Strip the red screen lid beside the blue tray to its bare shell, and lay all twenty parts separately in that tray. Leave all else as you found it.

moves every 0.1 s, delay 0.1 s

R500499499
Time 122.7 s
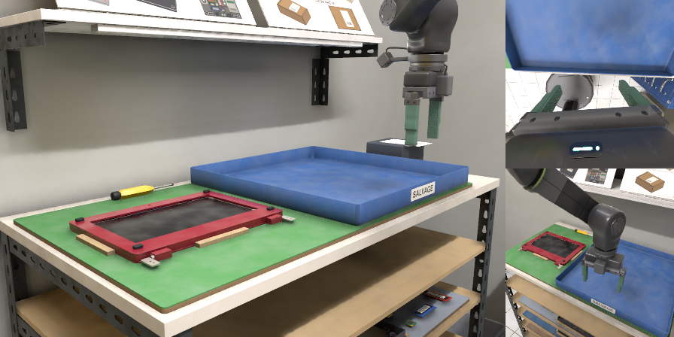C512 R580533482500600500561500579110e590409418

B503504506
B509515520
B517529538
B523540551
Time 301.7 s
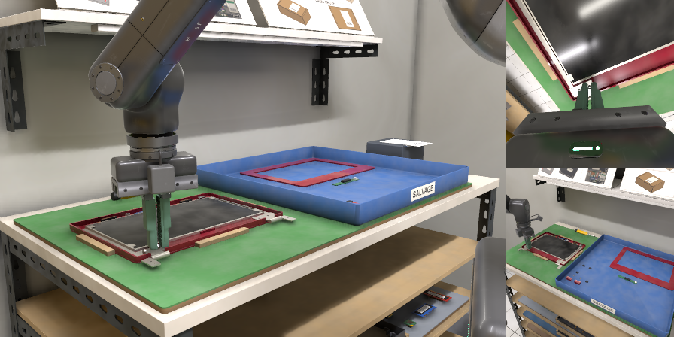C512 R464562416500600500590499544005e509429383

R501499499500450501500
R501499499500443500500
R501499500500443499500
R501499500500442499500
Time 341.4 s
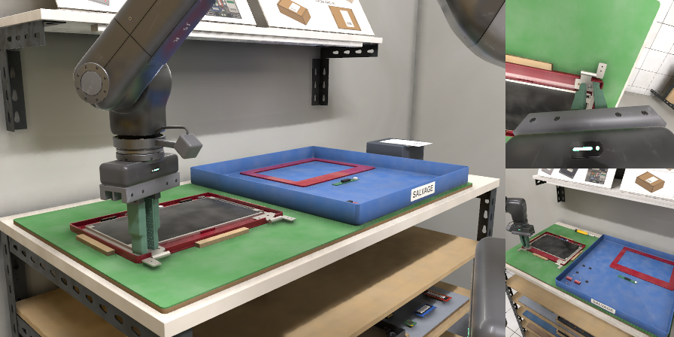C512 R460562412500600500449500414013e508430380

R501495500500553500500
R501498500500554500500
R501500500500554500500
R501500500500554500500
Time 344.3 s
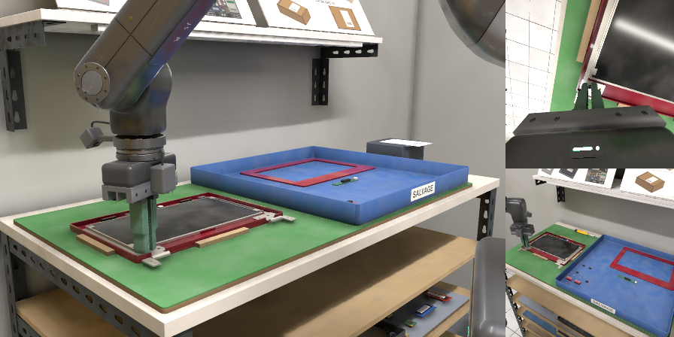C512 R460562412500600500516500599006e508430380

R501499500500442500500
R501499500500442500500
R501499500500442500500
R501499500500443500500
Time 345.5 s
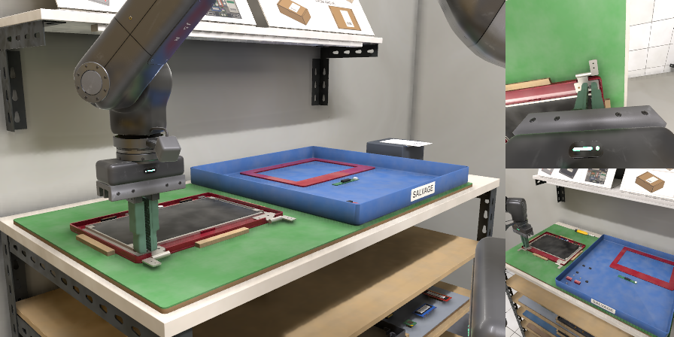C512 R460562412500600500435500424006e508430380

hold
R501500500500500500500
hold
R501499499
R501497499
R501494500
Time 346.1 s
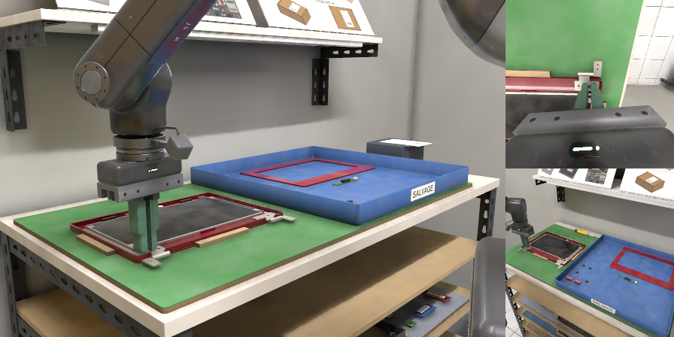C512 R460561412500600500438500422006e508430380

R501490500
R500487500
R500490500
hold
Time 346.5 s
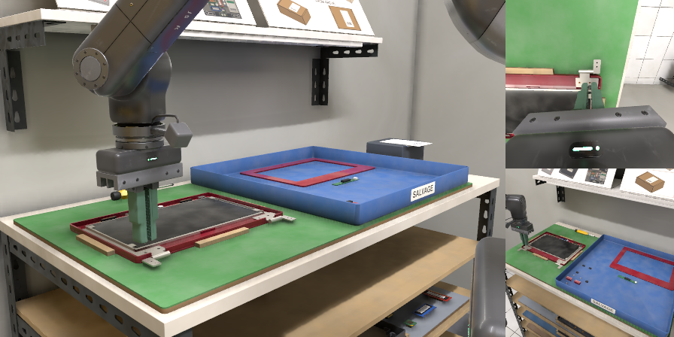C512 R460557412500600500438500422006e510427380

hold
hold
R509497504500505500500
R519494510500511500500
R528492517500517501500
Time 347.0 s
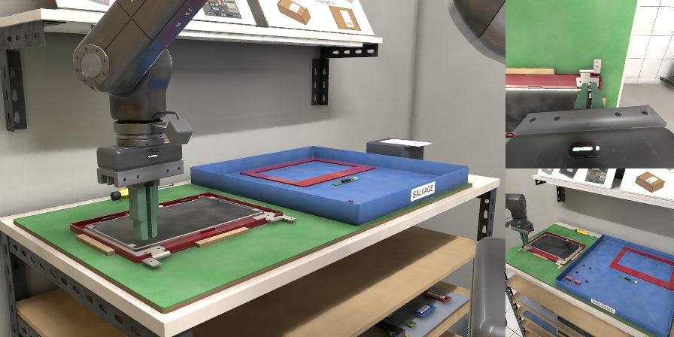C512 R463556413500600500433500425006e513425381

R535491521500521500500
R541490524501523500500
R545490525501523500500
R546491526500523500500
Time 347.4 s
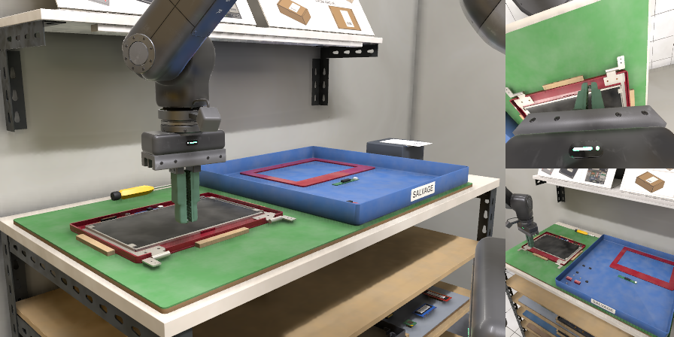C512 R479552423500600500413500451006e523419386

R546492527500523499500
R546492527500523499500
R546492526500523499500
R546493526500523500500
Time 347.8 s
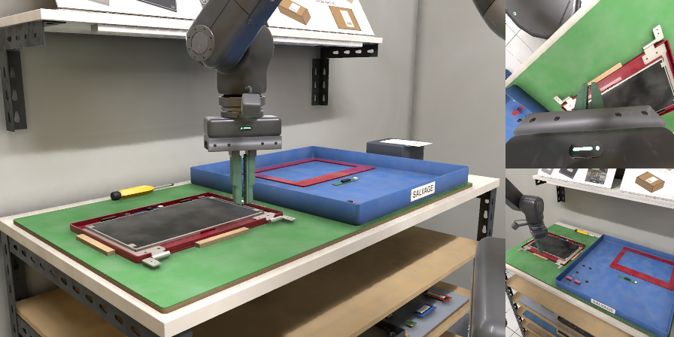C512 R499549435500600500401500484006e534415393

R546495526501523500500
R546497526501523499500
R546499526500523499500
R546502526500523500500
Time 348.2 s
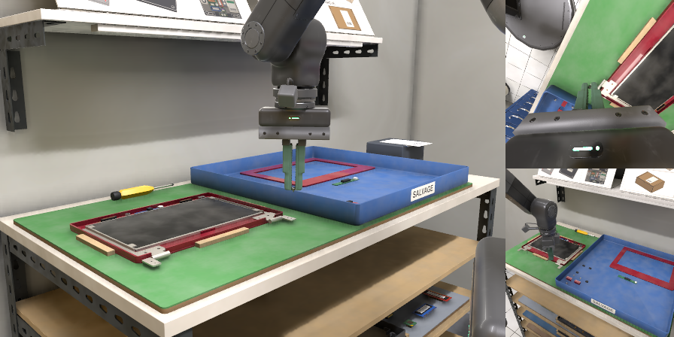C512 R520547446500600500402500520006e544413399

R546506525501523500500
R544512523501523499500
R540517521500523499500
R533521517500519500500
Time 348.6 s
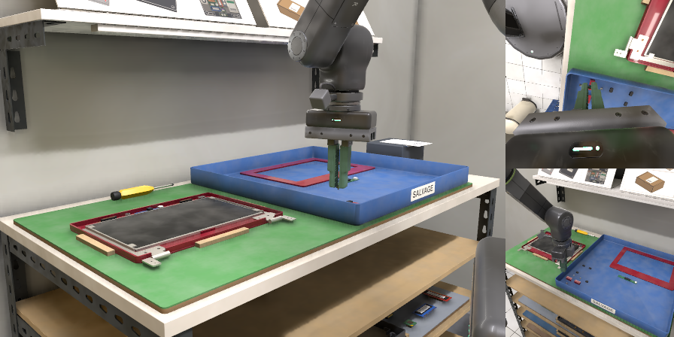C512 R540551457500600500416500554006e552416410

R525522512500513500500
R514518506
R505513502501501499500
R501508499
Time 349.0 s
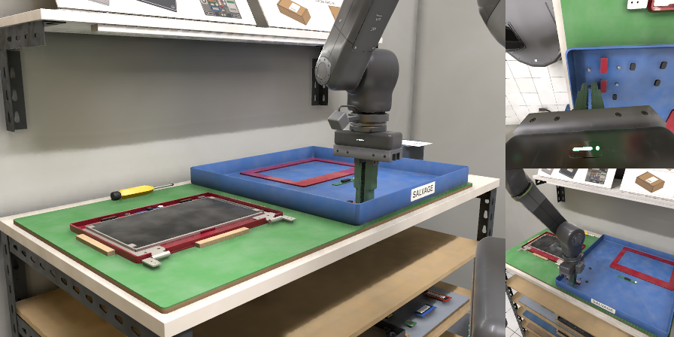C512 R549560462500600500426500567006e552421418

R500503499500500500510
R501500499500500500507
R501500499
hold
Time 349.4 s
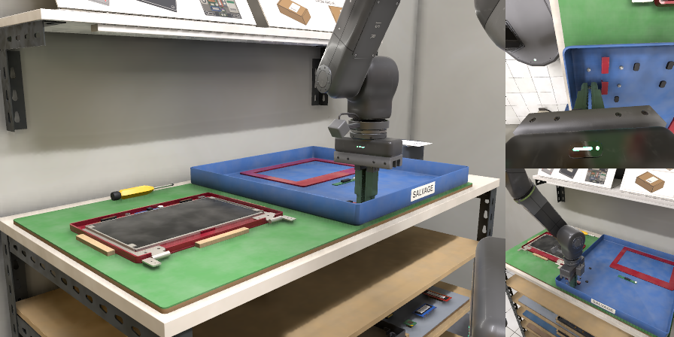C512 R549562462500600500426500567015e552421419

hold
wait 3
R499499498
hold
hold
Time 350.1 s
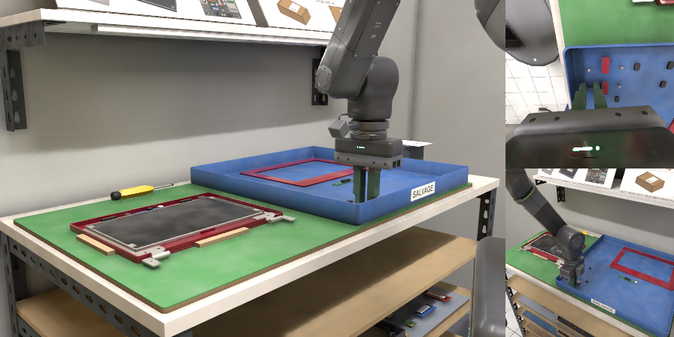C512 R549562462500600500426500567013e552421419

hold
R499493498
R496485497500502500500
R487480494500512500500
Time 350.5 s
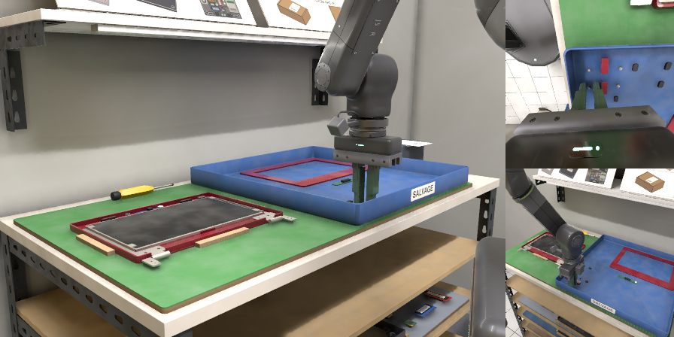C512 R548559462500600500426500568013e552419416

R477479490500525500504
R467481487500538500500
R462484485500547501511
R460490484500550501500
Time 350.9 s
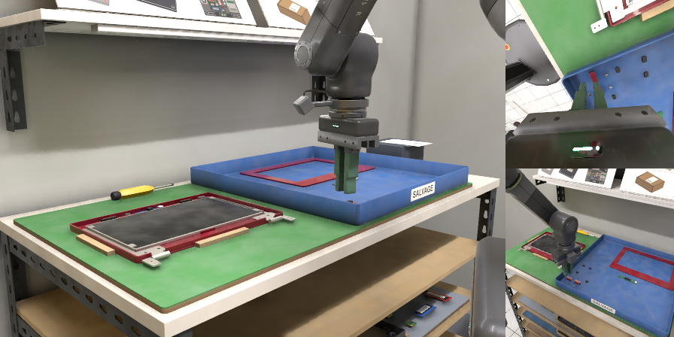C512 R535551457500600500472500596016e548415407

R460498485500551500510
R464508488500551500500
R470516491500550500500
R478519494500542501500
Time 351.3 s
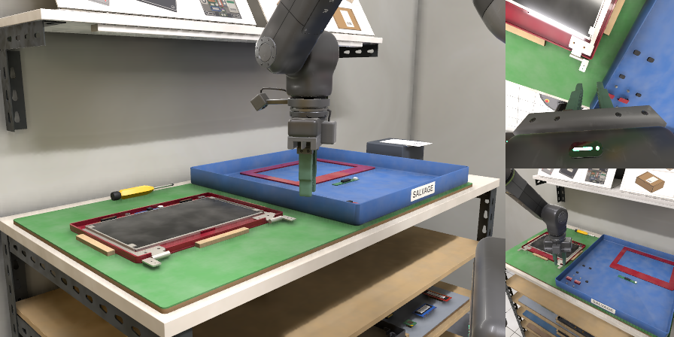C512 R518554452501600500547500588026e539418405

R486517497500531501500
R494509498500517501500
R498502499
R500499499500501500500
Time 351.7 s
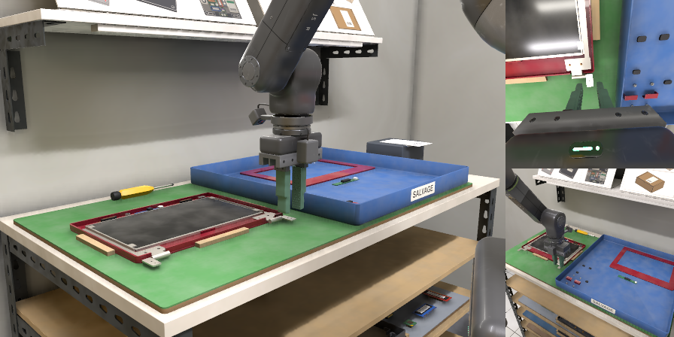C512 R514559451500600500571500571026e535421407

hold
hold
R502508499
R502514499
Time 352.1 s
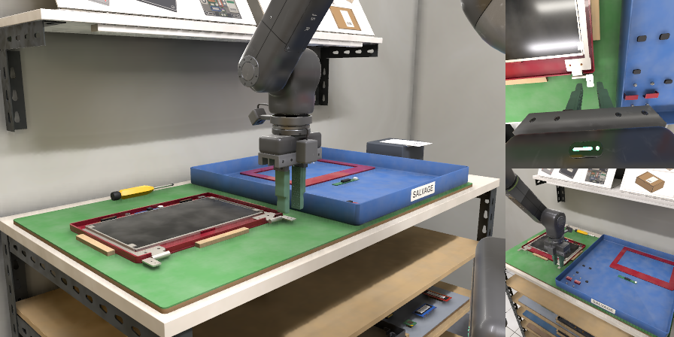C512 R514560451500600500571500571026e534422407

R501511499
R500504499
hold
hold
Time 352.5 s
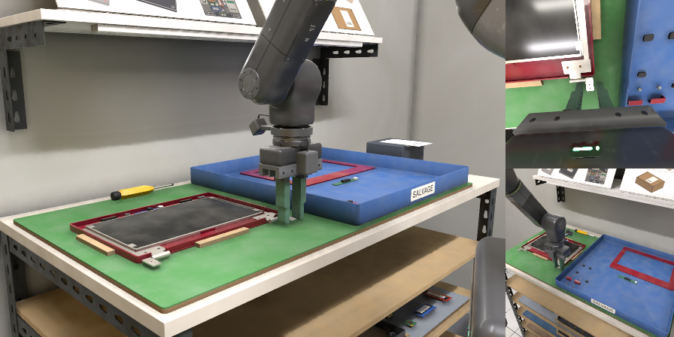C512 R514563451500600500571500571026e532424409

R501499500500500500474
hold
hold
hold
hold
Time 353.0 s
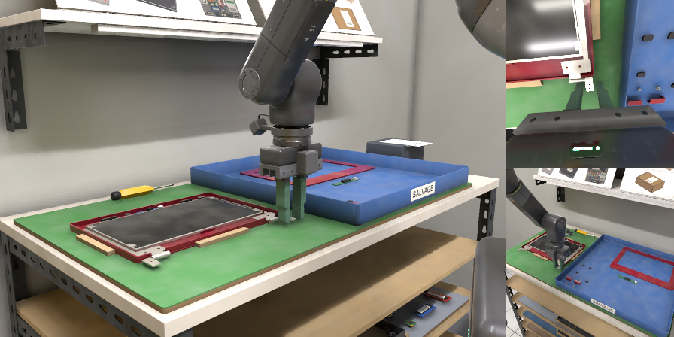C512 R515563451500600500571500571014e532424409

hold
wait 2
R501497499
R501494499
R500487499
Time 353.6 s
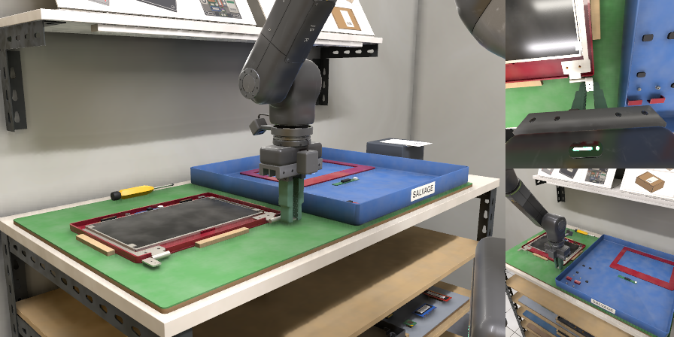C512 R515563451500600500571500571013e533423409

R500483499
R500487499
hold
hold
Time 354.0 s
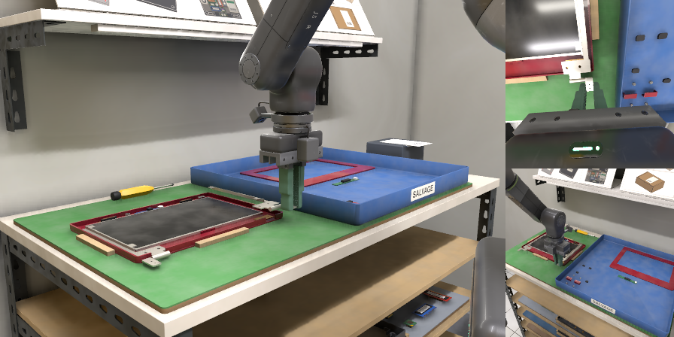C512 R515557451500600500571500571013e535421406

hold
R501493506
R500486515
R500482524
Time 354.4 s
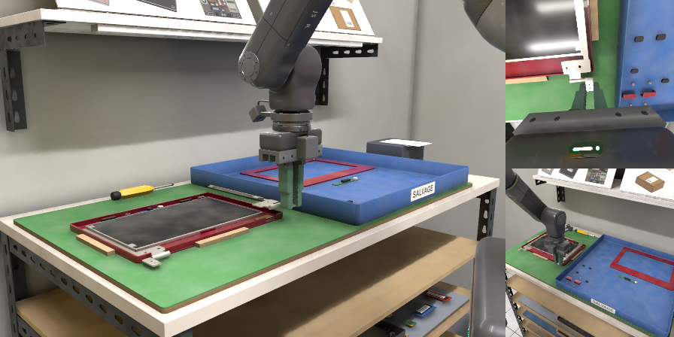C512 R514556453500600500571500571013e537420406

R500481532
R501483541
R502487546
R502493548
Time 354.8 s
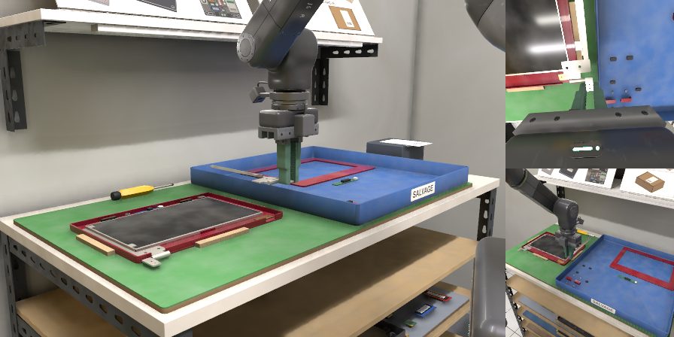C512 R515548469500600500571500571013e540422413

R500499547
R497507542
R494514535
R491522524
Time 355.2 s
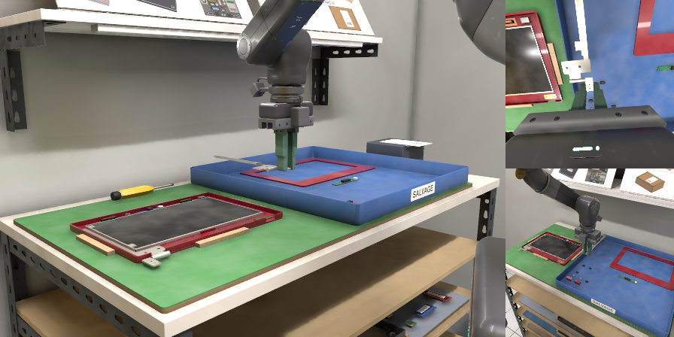C512 R514550490500600499571500571013e538433425

R489527515
R491524507
R496518501
R499510499
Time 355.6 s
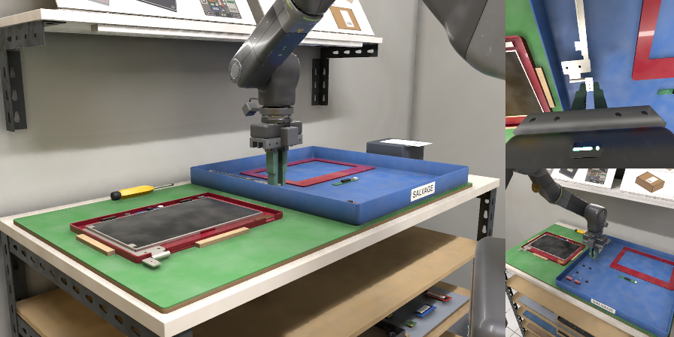C512 R510561496500600500571500571013e534441430

R500504498500500501510
R500501498500500500507
hold
hold
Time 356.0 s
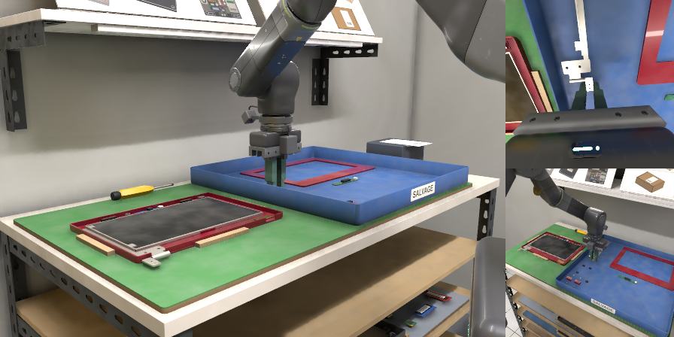C512 R510563496500600500571500571013e533442431

hold
hold
hold
hold
R500490498
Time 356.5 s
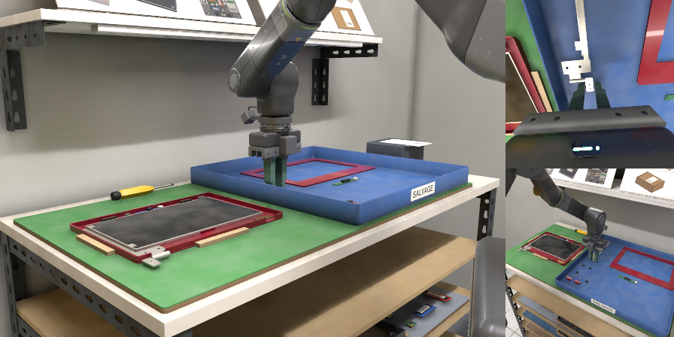C512 R510563496500600500571500571020e533442431

R499481495
R497475486
R493473476
R487475465
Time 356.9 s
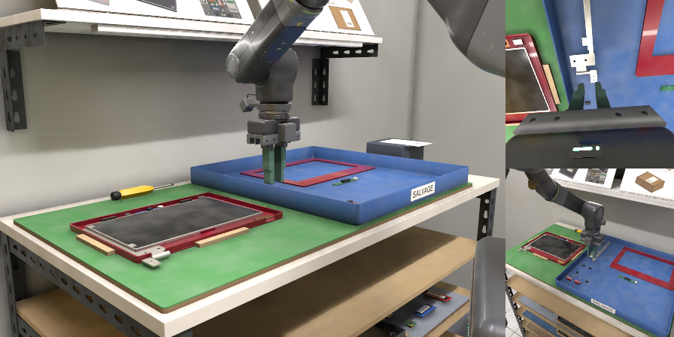C512 R508553490500600500571500571020e534434424

R483481457
R480488453
R479494451500500500503
R479498451
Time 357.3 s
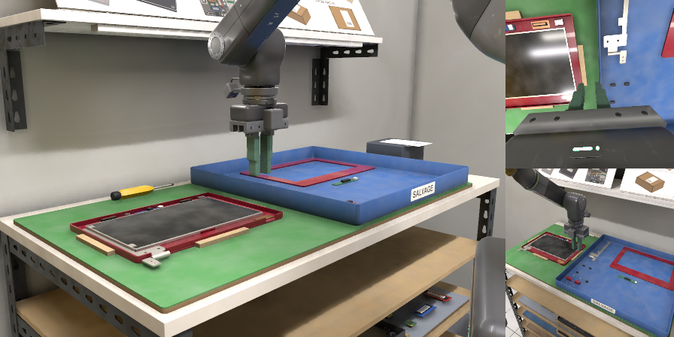C512 R499548470500600500571500571020e532425411

R478501451500500500505
R477503451
R478504452
R478506452
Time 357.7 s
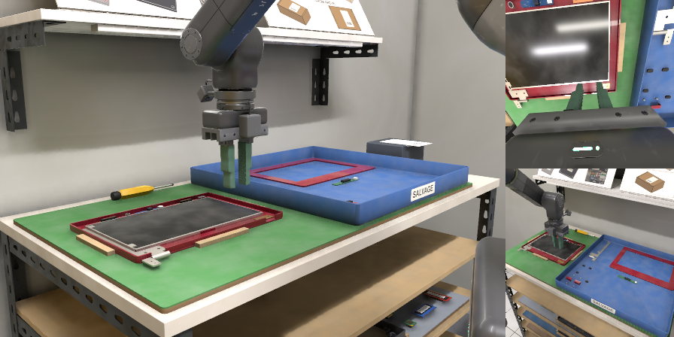C512 R489549449501600501571499571025e527422399

R478507452
R478508452
R477508452
R478509453
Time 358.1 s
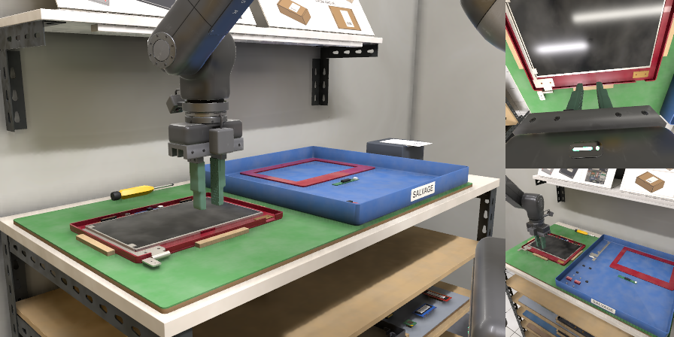C512 R478553428501600501571499571025e521422388

R478509454
R479509455
R481509459
R485507468
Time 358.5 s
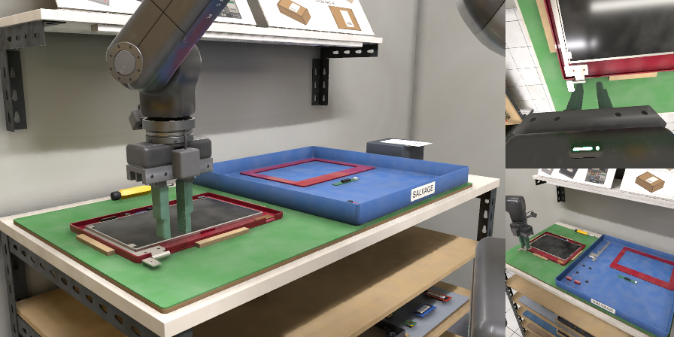C512 R468557408501600501571499571025e514424378

R489505477
R495503488
R499500496
hold
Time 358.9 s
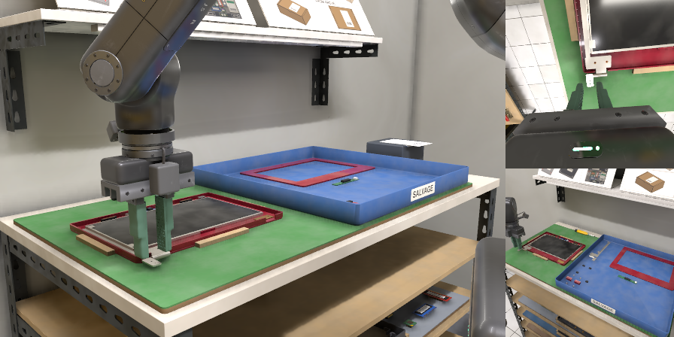C512 R465559402501600500571499571025e512425374

R501499500
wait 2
R501500501
R501500502
R501499501
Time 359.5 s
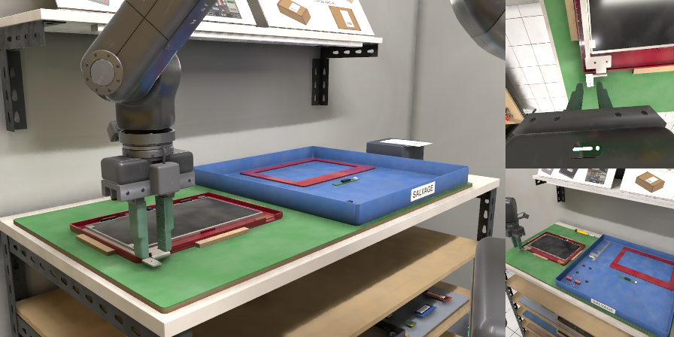C512 R465559402500600500571499571025e512425374

hold
hold
hold
R501508500
R502514500
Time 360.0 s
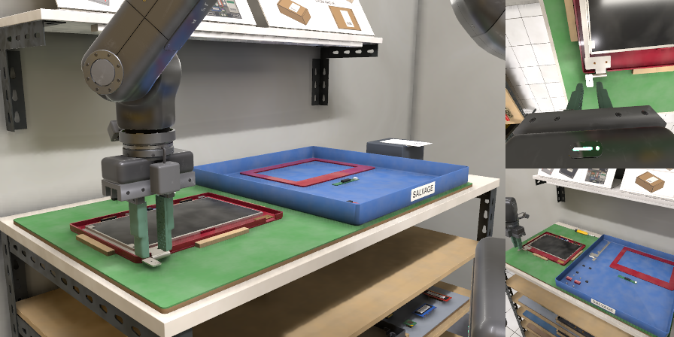C512 R465560402500600500571500571025e511426375

R502511500
R501504500
R501500500500500501500
hold
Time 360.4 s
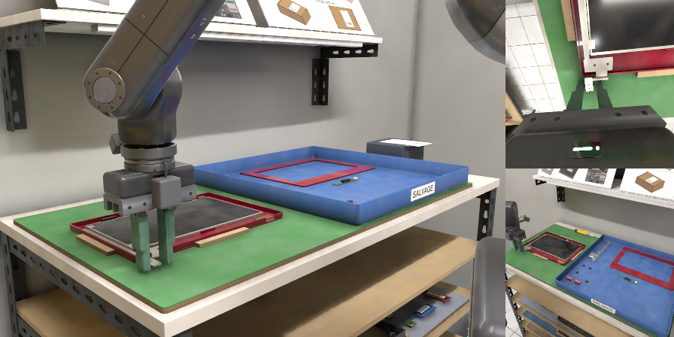C512 R466563402500600500571500571025e509427375

hold
R501500499500500500475
hold
hold
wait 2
